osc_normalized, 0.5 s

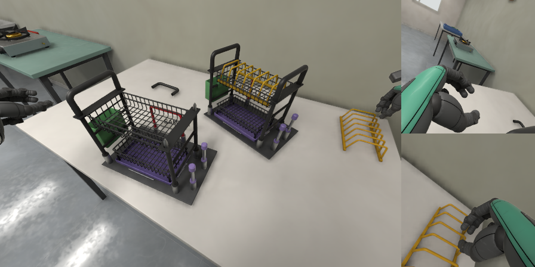R 632 -630 126, 10 -5 -99, 88 -46 11, 16, tips 15 31 124, 23 62 125, 6 62 126, -10 41 66, -21 39 59. L 509 389 257, 89 -27 -37, -35 -92 -19, 31, tips 15 -24 124, 24 -69 125, 6 -70 125, -10 -41 66, -22 -39 60. Base. Head 0 34. Camera 168 0 486, 71 0 -71, 0 -100 0

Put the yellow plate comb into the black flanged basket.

[0.015, 0.020, -0.263, 0.000, 0.000, 0.000, 0.67, 0.000, 0.000, 0.000, 0.000, 0.000, 0.000, 0.000, 0.000, 0.000, 0.000, 0.000, 0.000, 0.000, 0.000, 0.000, 0.000, 0.000, 0.000, 0.000, 0.000, 0.000, 0.37, 0.000, 0.000, 0.000, 0.000, 0.000, 0.000, 0.000, 0.000, 0.000, 0.000, 0.000, 0.000, 0.000, 0.000, 0.000, 0.000, 0.000, 0.000, 0.000, 0.000]
